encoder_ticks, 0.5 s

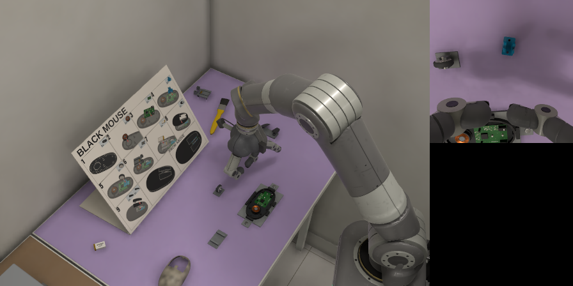R joints -4 28 -44 115 12 55 46, 461 -255 67, -1 0 -100, -43 -90 0, 14, tips 0 -22 157, 30 124 158, 0 15 158, -30 122 159. Torso joints 676. Base. Camera 285 685 1220, 19 -65 -74, -96 -28 0
1997,2371,1548,3361,2188,2671,2574,14,0,-22,157,30,124,158,0,15,158,-30,122,159,676,0,0,2048

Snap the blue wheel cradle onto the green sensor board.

2053,2477,1579,3248,2240,2700,2591,15,0,-20,158,30,125,157,0,18,160,-30,125,157,676,0,0,2048
